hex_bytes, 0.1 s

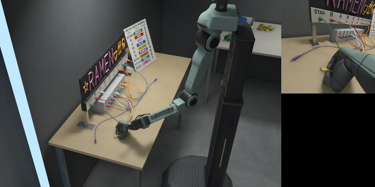R -148 1456 1525, -46 87 -16, -39 -4 92, 0, tips 23 41 128, 25 66 131, 8 54 77, -13 52 68. Base. Camera 2305, 0 59 81, 100 0 0

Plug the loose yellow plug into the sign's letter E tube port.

800800800800800800FF3800800800800800800800800800800800800800800800
